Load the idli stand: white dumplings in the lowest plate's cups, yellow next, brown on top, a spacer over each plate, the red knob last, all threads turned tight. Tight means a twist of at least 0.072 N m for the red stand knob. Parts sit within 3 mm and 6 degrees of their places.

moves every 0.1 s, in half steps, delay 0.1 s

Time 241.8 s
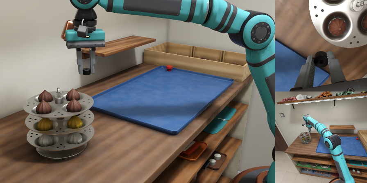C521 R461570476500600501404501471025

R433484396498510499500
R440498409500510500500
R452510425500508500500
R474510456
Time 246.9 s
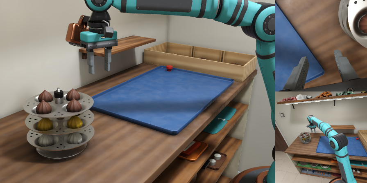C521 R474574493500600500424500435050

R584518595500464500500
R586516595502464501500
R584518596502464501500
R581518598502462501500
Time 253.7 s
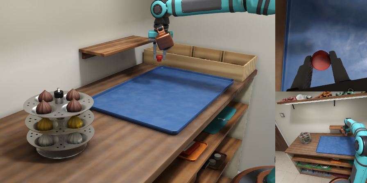C521 R529591604500600501599500490032

R454478382498468501500
R452478383498468501500
R452478383500468500500
R449478384500468500500
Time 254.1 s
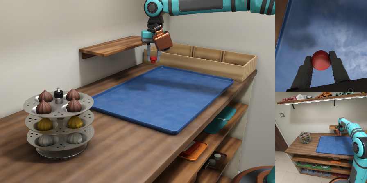C521 R520587582500600500599500510032

R449478384498468499500
R447480386498470501500
R446480388498470501500
R444478387499470502500
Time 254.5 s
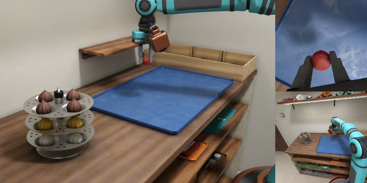C521 R510584560501600500595499530032

R444476389500468500500
R442478388498468499500
R442480388498468499500
R439478390498470501500
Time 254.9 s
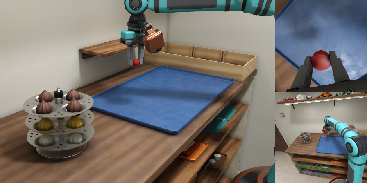C521 R500580539501600501587499549032

R439478390499470502500
R437476391499468502500
R437478391500468500500
R436478393498468499500
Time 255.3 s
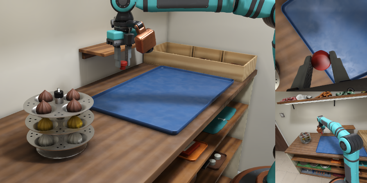C521 R488576518500600501576499565032

R434478394498470501500
R434478394498470501500
R434478394499470502500
R434478394500468500500
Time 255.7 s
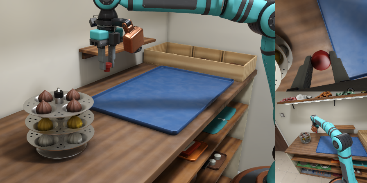C521 R475573498500600500561500579032

R434478394500468500500
R434478394500468500500
R433478396499470502500
R433480396498470501500
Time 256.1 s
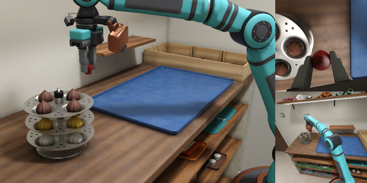C521 R462569478501600501544499590032

R435486397498470501500
R442500409500472500500
R454510425500476500500
R475510457500486500500
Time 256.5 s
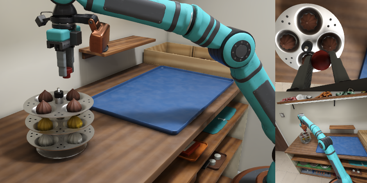C521 R450567459500600500525500597032

R493502483
hold
hold
hold
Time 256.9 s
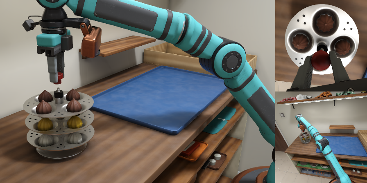C521 R446568454500600500519500598032

hold
hold
R504496501
R505496504
hold
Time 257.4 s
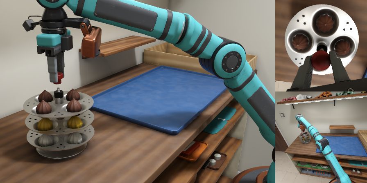C521 R446569454500600500519500598032

hold
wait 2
R504498499
R504504499
R504508499
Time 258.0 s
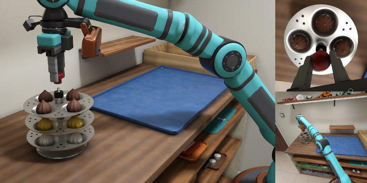C521 R447569454500600500519500598032

R502510501
R502510501
R502510501
R504510499
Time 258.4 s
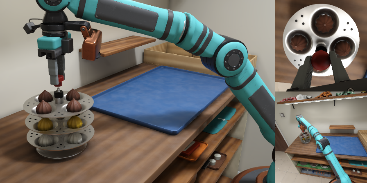C521 R447571454500600500519500598032

R504508499
R504510499
R502510501
R502506501
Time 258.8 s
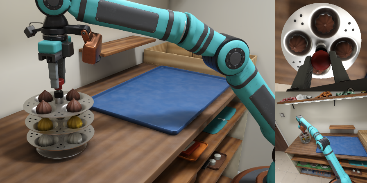C521 R447573454500600500519500598032

R504496501
R502496501
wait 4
R502496501499506502500
R502496501499542502500
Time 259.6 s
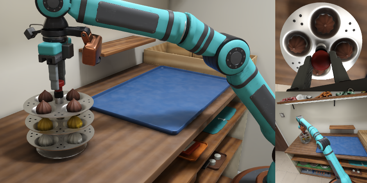C521 R447574454500600500520500598032

R502496501499584502500
R502496501500612500500
R502496501500620500500
R502496501499622502500
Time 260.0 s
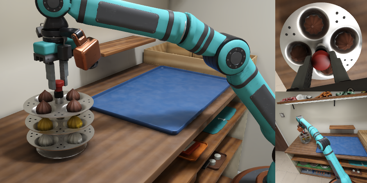C521 R447574454501600500566500575032

R502496501499622502500
R502496501500622500500
R502496501500620500500
R504496501502620501500
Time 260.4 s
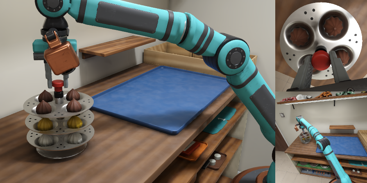C521 R447574454500600500600500506032

R504496501502620501500
R504496501500620500500
R504496501500620500500
R504496501500622500500
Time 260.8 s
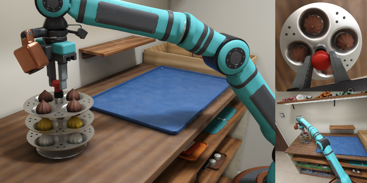C521 R446574454500600500575500434032

R504496501500622500500
R504496501502620501500
R504496501502620501500
R504496499500620500500
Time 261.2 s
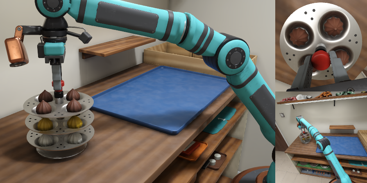C521 R446574454500600500507500400032

R504496499500620500500
R504496499502620501500
R504496499500620500500
R504496499500620500500
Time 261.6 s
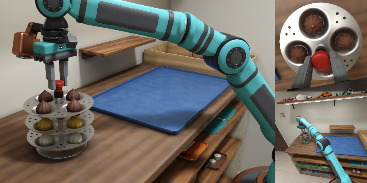C521 R446574454500600500435500424032

R504496499500620500500
R504496499500620500500
R504496499500620500500
R502496499500620500500
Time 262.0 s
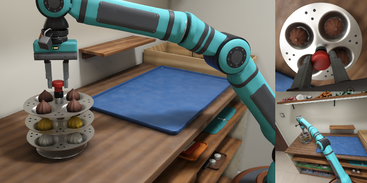C521 R447574454500600500400500492032

R502496499500620500500
R502496499500620500500
R502496499500614500500
R502496499500578500500
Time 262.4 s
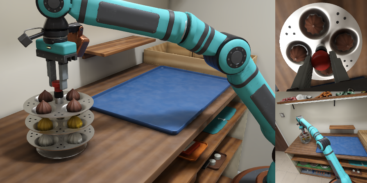C521 R447574454500600500423500564032

hold
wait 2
R504496501500500500500
hold
hold
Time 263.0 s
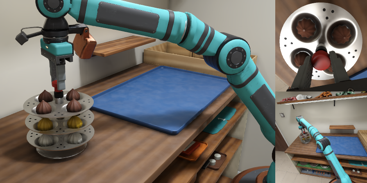C521 R447574454500600500442500581032

hold
R502496499500500500511
hold
hold
R504498501
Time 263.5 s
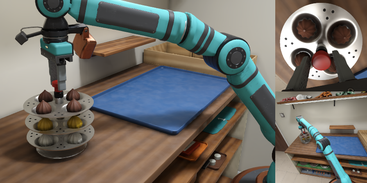C521 R447574454500600500442500581043

R504498501500496500500
R504496501500464500500
R502496499498422499500
R502496499498390499500
R502498501500378500500
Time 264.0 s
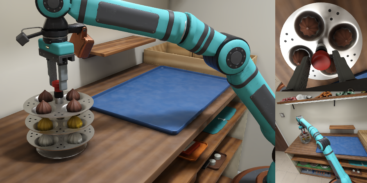C521 R447574454500600500426500567043

R502498501499378502500
R504496499499378502500
R504496499499378502500
R504496501500378500500
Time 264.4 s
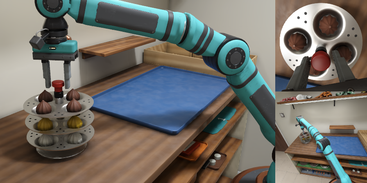C521 R447574454500600500400500495043

R502496501500378500500
R502498501500378500500
R504496499499378502500
R504496499499378502500
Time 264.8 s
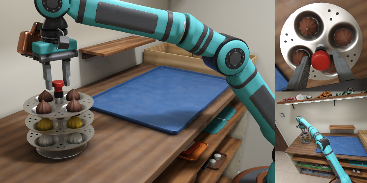C521 R446574454501600500434501425043

R504496501499378502500
R502498501500378500500
R502496501500378500500
R502496501500378500500
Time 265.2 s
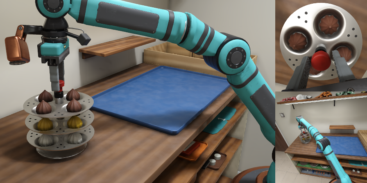C521 R447574454500600500507500400043

R504496501500378500500
R504496501500378500500
R504496499498378499500
R502496499498378499500
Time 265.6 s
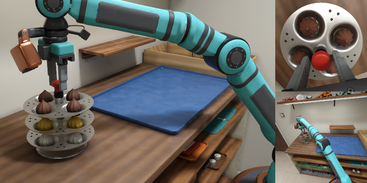C521 R447574454500600501576501435043

R502498501500378500500
R502498501500378500500
R504496501500376500500
R504496501500378500500
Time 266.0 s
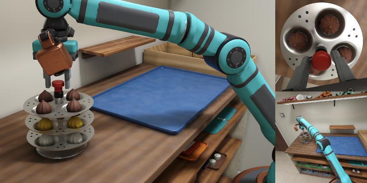C521 R446574454500600500600500508043

R504496499500378500500
R502496499500378500500
R502496499500378500500
R502498501500380500500
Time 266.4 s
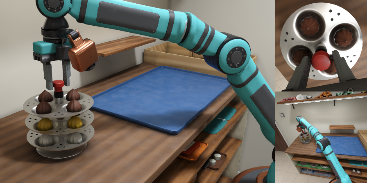C521 R447574454500600500564500577043

R504498501502414501500
R504496501502456501500
R504496499
hold
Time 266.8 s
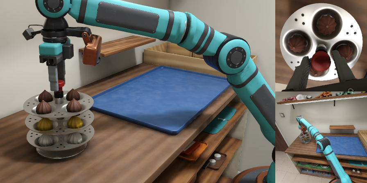C521 R447574454500600500511500599043

hold
R502496501500500500484
hold
hold
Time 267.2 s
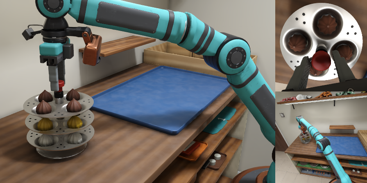C521 R447574454500600500511500599042

hold
R504498499500516500500
R504498499500558500500
R504498499500596500500
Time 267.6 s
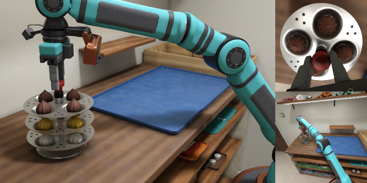C521 R447574454500600500513500599033

R504498501500618500500
R504498501500622500500
R504498501500622500500
R504498499500622500500
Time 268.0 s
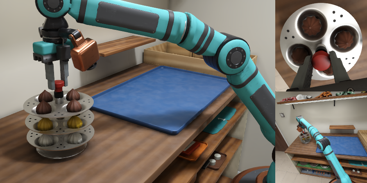C521 R447574454500600500573500569033

R502498499500622500500
R502498499500622500500
R502498499500622500500
R502498499500622500500
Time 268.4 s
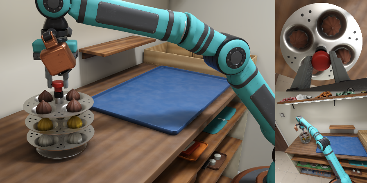C521 R447574454500600500600500497033

R502498499500622500500
R502498501500622500500
R502498501500622500500
R502498501499622502500
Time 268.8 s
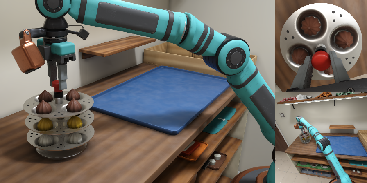C521 R447574454500600500568500426033

R502498499499622502500
R502498499500622500500
R502498499500622500500
R502498501500622500500
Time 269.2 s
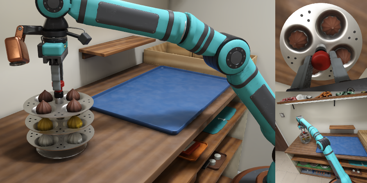C521 R447574454500600500495500400033

R502498501502622501500
R502498501502624501500
R502498501502624501500
R502498501502622501500
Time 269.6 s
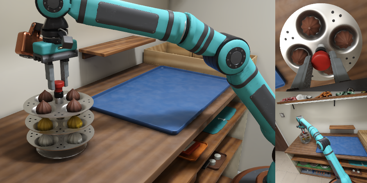C521 R447574454500600499425500433033

R502498501502622501500
R504498501500622500500
R504498501500622500500
R504498501500622500500
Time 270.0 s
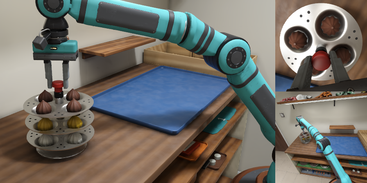C521 R447575454500600500400500507033

R504498501500622500500
R504498501500606500500
R504498501500566500500
hold
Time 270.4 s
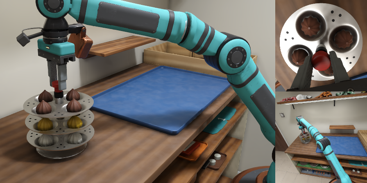C521 R447575454500600500433500574033

hold
hold
R504496501500500500500
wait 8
R504496501500500500511
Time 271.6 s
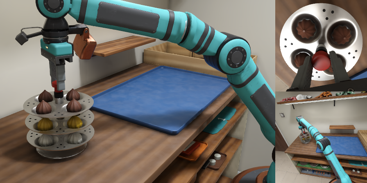C521 R447575454500600500442500582033

hold
hold
hold
R502498499500480500500
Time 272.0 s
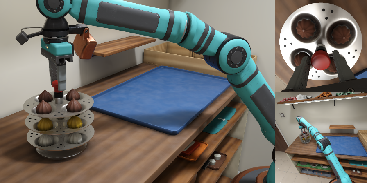C521 R447574454500600500442500582044

R502498499500442500500
R502498499500408500500
R504496501500388500500
R504496501500380500500
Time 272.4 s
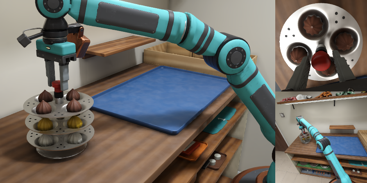C521 R446575454500600500415500553044

R504496501500378500500
R504498499500378500500
R504498499499378502500
R504496499499378502500
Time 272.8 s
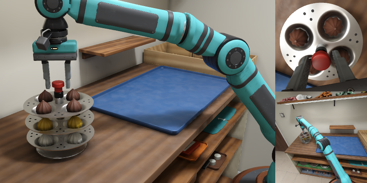C521 R447575454501600500403501477044

R504496501499378502500
R502496501500378500500
R502496501500378500500
R502496501500378500500
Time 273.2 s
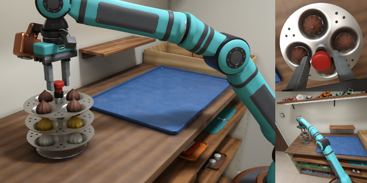C521 R447575454501600500448500415044

R504496501499378502500
R504496499499378502500
R504496499500378500500
R502498499500378500500
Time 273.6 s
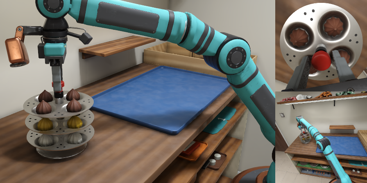C521 R447574454500600500524500403044

R502498501500378500500
R504496501498376499500
R504496501498376499500
R502496501500378500500
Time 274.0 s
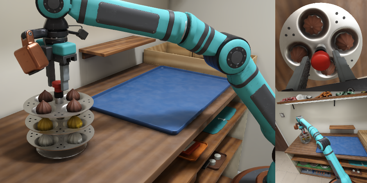C521 R447575454500600500586500450044

R502496501500378500500
R502496499500378500500
R504496501500378500500
R504498501500378500500
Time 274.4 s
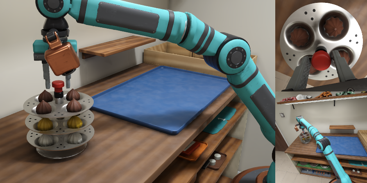C521 R447575454500600500597500526044

R504496501500378500500
R502496499500378500500
R502496499500378500500
R502496499500390500500
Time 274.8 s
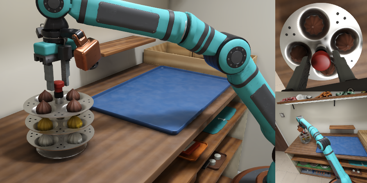C521 R447575454500600500549500587044

R504498501500430500500
hold
hold
R502496499502500501500
